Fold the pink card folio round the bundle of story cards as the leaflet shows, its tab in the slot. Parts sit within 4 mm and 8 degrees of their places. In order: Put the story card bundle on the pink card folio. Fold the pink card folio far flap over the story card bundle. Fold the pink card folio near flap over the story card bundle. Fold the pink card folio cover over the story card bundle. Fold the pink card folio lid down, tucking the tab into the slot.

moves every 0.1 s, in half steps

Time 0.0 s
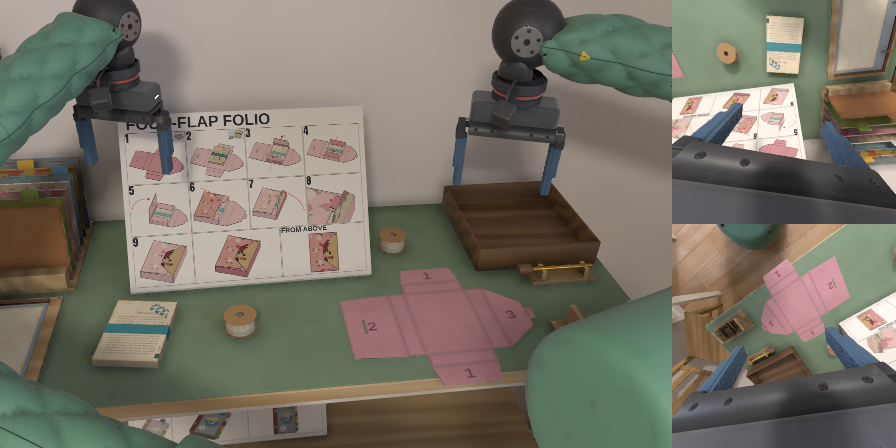C532 R557616457500600500402500518110e675579414 L421621474500600500402500518110e374608364

R503498496500500500480 L501496497
R509510495499510503500 L504516482500498500500
R518528495497524506500 L507548458500492500500e485572490
R525540496493532508500 L505568443500488500500e479598475
R525542496494534510500 L502572437500488500500e480590468
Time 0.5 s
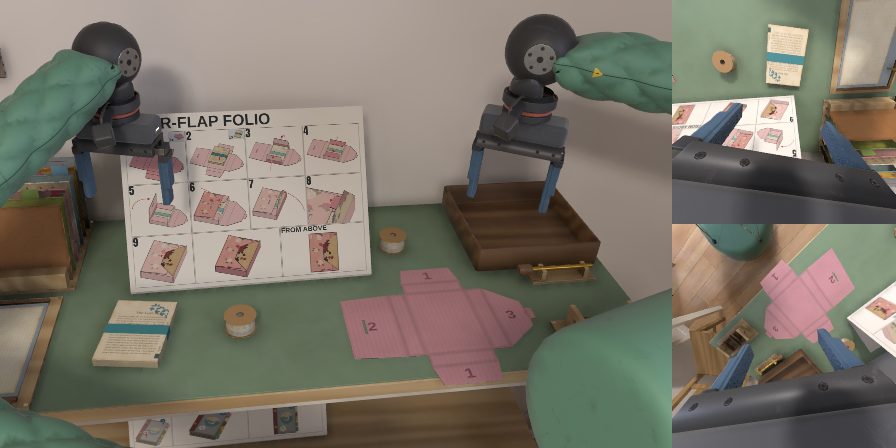C532 R561623456495600497406497535090e680582413 L422632465500600500401500511110e371622360

R525542496494534510500 L505570438500490500500
R527542495494536510500 L506574440500490500500
R525544496494536510500 L505574447500490500500
R524544498494534510500 L506578451498490501500
R526542497493534508500e532530492 L504584461497492499500
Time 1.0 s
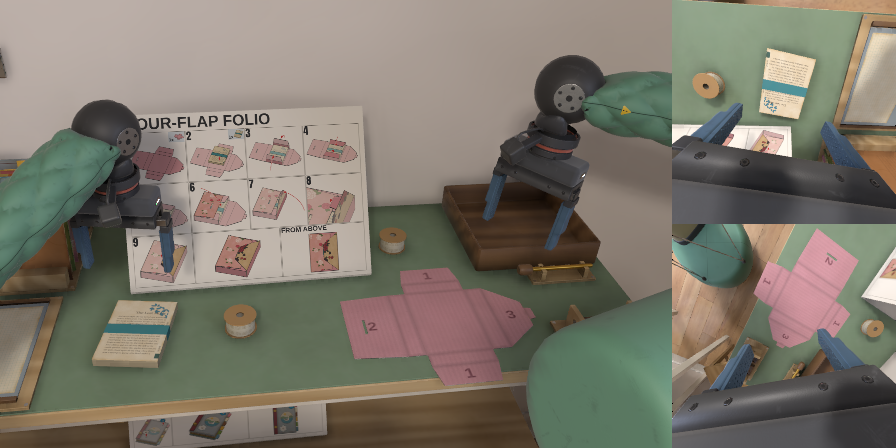C532 R567635456485599495424492564090e691590410 L423654451499600500400499502110e368642348

R526542497493534508500e531526490 L504588473499496498500
R525542496494536510500e532526487 L502588483500498500500
R525542496494534510500 L501582493
R526542497494534510500 L501560497
R525542500496534509500 L501528497e498488496
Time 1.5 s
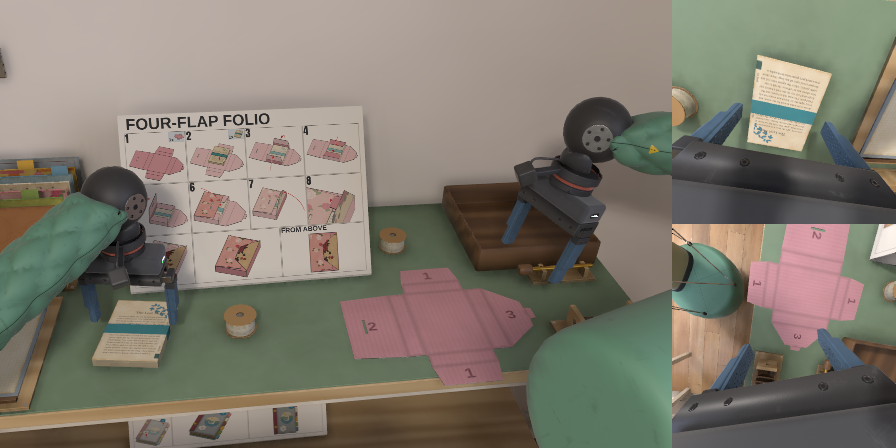C532 R574648455474597496450491586090e702597405 L423675448500600500400500501110e368652340

R524542498495534507500 Le498484501
R525540496493534508500
R524538498494532510500 L502494499
R524540498496532509500
R518528499497524506500
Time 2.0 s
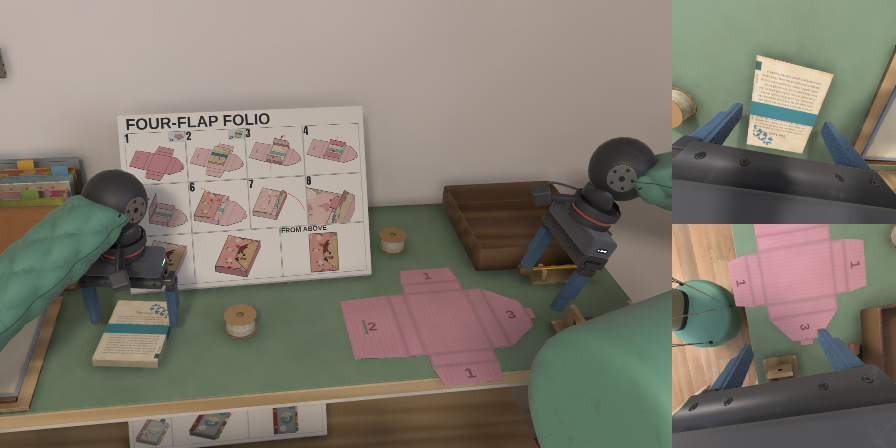C532 R580659455466594500480492598090e711604399 L423676448500600500400500501110e367651339

R510514497497512504500
hold
R502498499500502500500
hold
hold
hold
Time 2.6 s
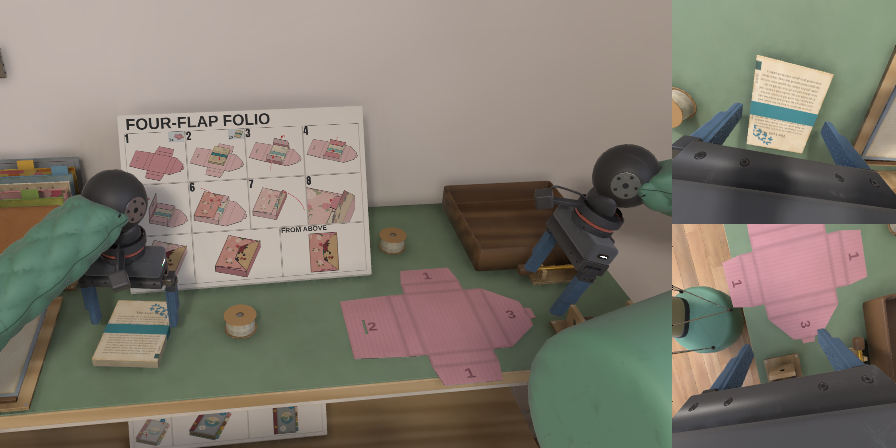C532 R581660455466594501483493598090e713606398 L423676448500600500400500501110e367651339

hold
R503498496
R503496496 L503494496
R503494496
hold
L501496497
R501498497
hold
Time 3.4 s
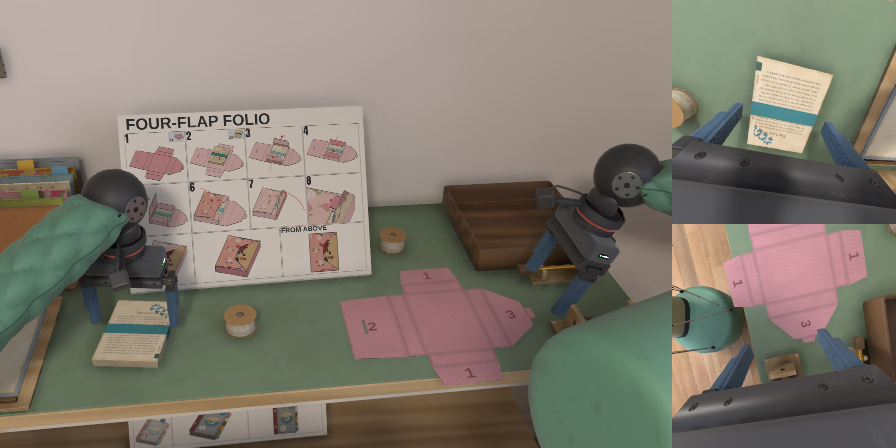C532 R581660455466594501483493598090e713606398 L423675448500600500400500501110e367651339

L501512497
L500528500e497484499
Re496498505 L500530500e496478497
L502520499e498484501
L501506497e499488503
